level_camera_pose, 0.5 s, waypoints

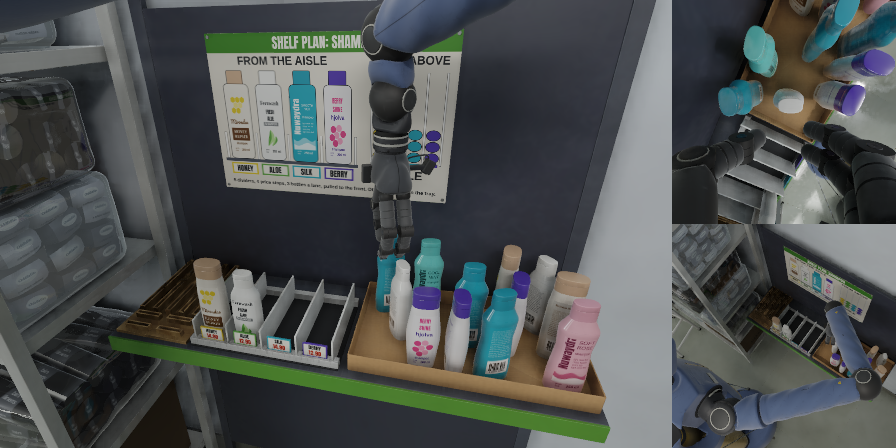R 89 376 681, -1 100 -2, 17 -1 -99, 43, tips 0 -33 176, 15 32 178, -15 32 178. Base. Camera 605, -1 45 90, 100 2 0
R522594420499600498517499401043t500500500i500500500m500500500 B500500500

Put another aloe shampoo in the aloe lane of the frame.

R530595421500600500521500402043m500501500
